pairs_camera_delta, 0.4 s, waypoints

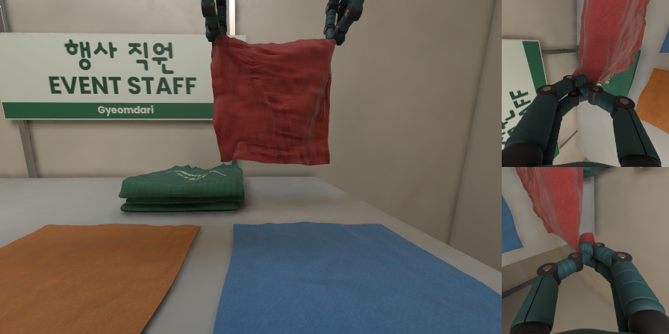R 167 -255 326, 0 66 75, 0 -75 66, 0, tips 0 1 141, 12 -1 143, -12 2 144. L -67 -257 322, 0 66 75, 0 75 -66, 0, tips 0 -1 141, 12 -3 146, -12 3 142. Base. Head 0 9. Camera 958, 0 -99 -15

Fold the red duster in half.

R: position x=-1 y=+0 z=-1 rotation rx=+0.0 ry=+0.0 rz=+0.0 thumb thumb_x=+0 thumb_y=+16 thumb_z=-10 index index_x=+0 index_y=-12 index_z=-7 middle middle_x=+0 middle_y=-15 middle_z=-8 | L: position x=-1 y=+0 z=-1 thumb thumb_x=+0 thumb_y=-14 thumb_z=-9 index index_x=+0 index_y=+17 index_z=-9 middle middle_x=+0 middle_y=+8 middle_z=-5 | base forward=-13 left=+37 turn_left=+0.0 | head pan=-0.1 tilt=+0.0
